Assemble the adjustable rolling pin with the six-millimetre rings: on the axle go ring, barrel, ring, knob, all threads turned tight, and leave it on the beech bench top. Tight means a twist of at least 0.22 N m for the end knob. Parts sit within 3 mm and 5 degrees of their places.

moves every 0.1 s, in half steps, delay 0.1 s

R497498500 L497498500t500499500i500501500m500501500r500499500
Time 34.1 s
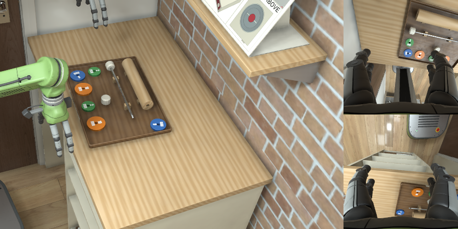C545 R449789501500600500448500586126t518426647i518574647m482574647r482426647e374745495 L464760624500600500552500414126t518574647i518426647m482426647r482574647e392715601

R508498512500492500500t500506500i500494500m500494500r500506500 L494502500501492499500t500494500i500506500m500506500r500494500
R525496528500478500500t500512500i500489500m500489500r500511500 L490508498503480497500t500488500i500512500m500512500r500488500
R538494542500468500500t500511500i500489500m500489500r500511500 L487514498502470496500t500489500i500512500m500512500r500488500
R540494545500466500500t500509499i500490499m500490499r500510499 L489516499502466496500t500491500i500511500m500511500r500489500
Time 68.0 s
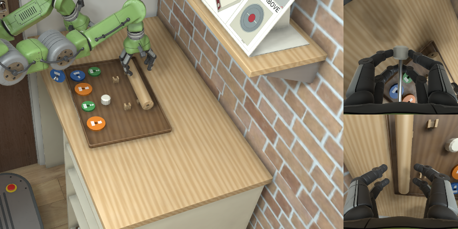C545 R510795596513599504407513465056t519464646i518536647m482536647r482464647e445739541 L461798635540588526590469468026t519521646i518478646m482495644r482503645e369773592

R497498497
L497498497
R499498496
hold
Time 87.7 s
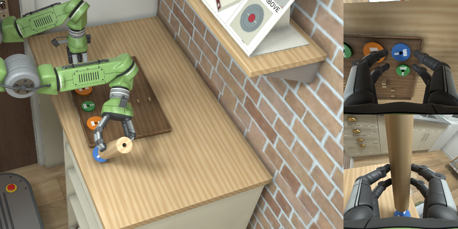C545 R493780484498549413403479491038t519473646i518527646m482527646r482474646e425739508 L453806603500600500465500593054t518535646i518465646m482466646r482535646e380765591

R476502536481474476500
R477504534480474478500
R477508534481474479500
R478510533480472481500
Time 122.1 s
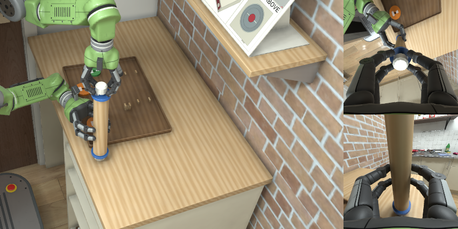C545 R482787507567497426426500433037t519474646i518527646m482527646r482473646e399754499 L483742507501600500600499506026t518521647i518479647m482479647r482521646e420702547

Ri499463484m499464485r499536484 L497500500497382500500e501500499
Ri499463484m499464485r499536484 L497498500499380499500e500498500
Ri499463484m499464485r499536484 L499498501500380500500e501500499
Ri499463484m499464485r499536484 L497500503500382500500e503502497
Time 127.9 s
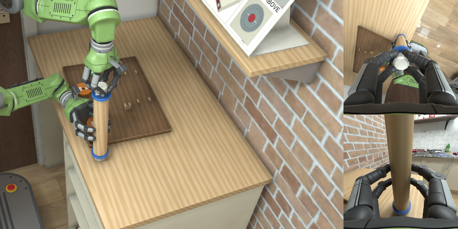C545 R482787507567497426426500433037t519474646i518527646m482527646r482474646e399755499 L483743507501600500426501432005t520510644i518488645m482492644r482510645e419696548

Lt498490495i500520490m500515492r500483491
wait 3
L496490501
hold
Lt498488494i500522489m500517491r500480490
Lt498486493i500525487m500520489r500477488
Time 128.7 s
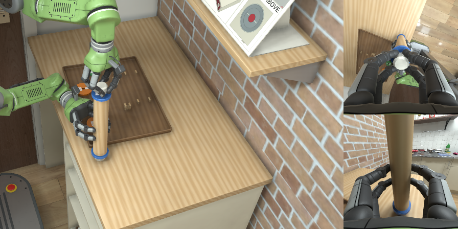C545 R482787507567497426426500433037t519474646i518527646m482527646r482474646e399755499 L483743507501600500424501435006t520510645i518489645m482492644r482511645e419696548

Lt498484491i500528484m500523487r500475486
Lt498483491i500529484m500524486r500473485
L496498501r500474485
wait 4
L499494501500498500500i500527484m500523486
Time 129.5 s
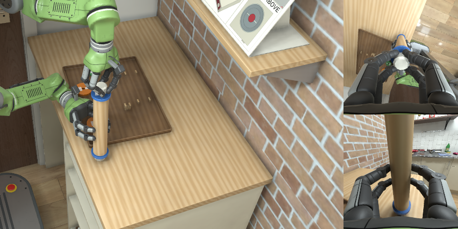C545 R482787507567497426426500433037t519474646i518527646m482527646r482474646e399755499 L483743507501600500424501435005t520510645i518489645m482492644r482511645e419696548

L499490501500496500500t499490495i500518490m500514492r500483491
L499490501500494500500t499502500i500502498m500498500r500499499
L499490501499490499500t499510502i500491501m500488502r500509502
L496490501499482499500t499511502i500490501m500487502r500511502
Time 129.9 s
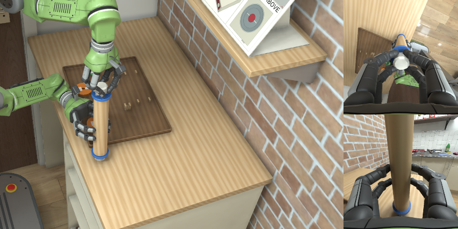C545 R482787507567497426426500433037t519474646i518527646m482527646r482474646e398755499 L483742507500600500427501432009t520513645i518487645m482490645r482512645e419696548

L494494503500470500500t498509501i500490501m500487502r500510501
L496502501500436500500t499504500i500495501m500495501r500506501
L499502501500402500500t499500500i500499500r500501500
L499502501499384501500i500501500m500501500r500499500
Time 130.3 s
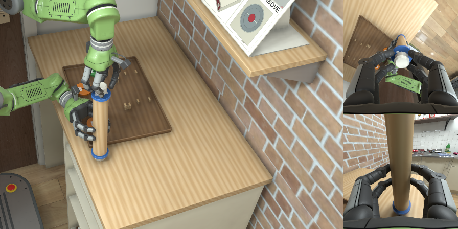C545 R482787507567497426426500433037t519474646i518527646m482527646r482474646e399755499 L483741507501600500454501411029t518523647i518478647m482477647r482523647e419697547

L499500501499382501500t500498500
L497500503500382500500t500499500m500501500e503514497
L496498501500382500500e501504499
L496500501499380499500e500500500
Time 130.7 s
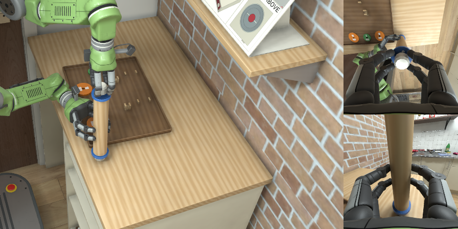C545 R482787507567497426426500433037t519474646i518527646m482527646r482474646e399755499 L483742507501600500537500407026t518521647i518479647m482478647r482522647e421701547

L499500501499380499500
L499500501500382500500e503502497
L499498501500382500500e503496497
L497498500500382500500e500496500
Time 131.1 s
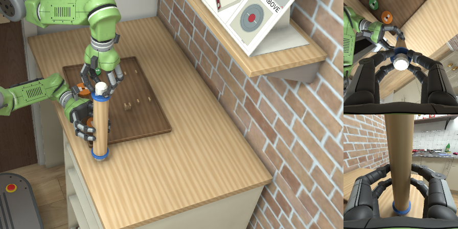C545 R482787507567497426426500433037t519474646i518527646m482527646r482474646e399755499 L483742507501600500595499468026t518521647i518479647m482479647r482522647e421702547

L496500501497380500500e501500499
L497498500497380500500e501500499
L499498501500380500500e501498499
L499500501500382500500e503500497
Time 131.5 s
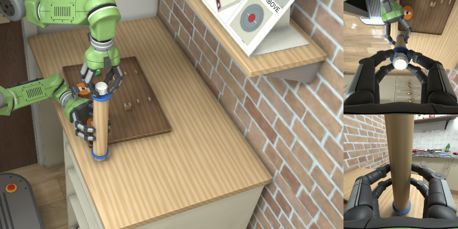C545 R482787507567497426426500433037t519474646i518527646m482527646r482474646e399754499 L483742507501600500586499551026t518521647i518479647m482479647r482522647e420702547

L499500501499382499500e501500499
L496500501499382499500e500498500
L496498501499380501500
Re501502501 L499498501499380501500e503500500
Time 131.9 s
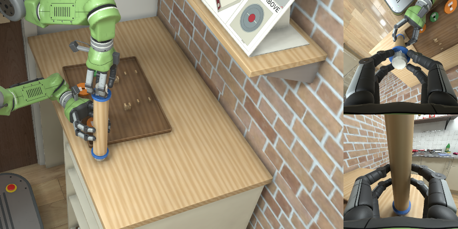C545 R482787507567497426426500433037t519474646i518527646m482527646r482474646e399754499 L483742507501600500518499598026t518521647i518479647m482479647r482522647e420702547

Re500504500 L499500501499382499500e500496500
L499498501499382499500e500498500
L496498501499380499500e501502499
L499498501500380500500e501500499
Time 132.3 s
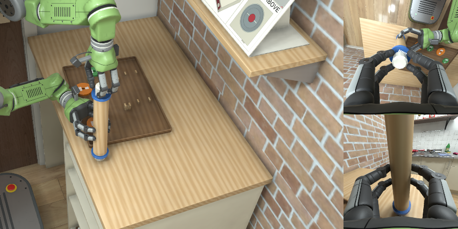C545 R482787507567497426426500433037t519474646i518527646m482527646r482474646e399755499 L483742507501600500437501577026t518521647i518479647m482479647r482522647e420702547

L497500500499380501500e501502499
L499500501497380500500
L499498501499390499500
L499498501500430500500
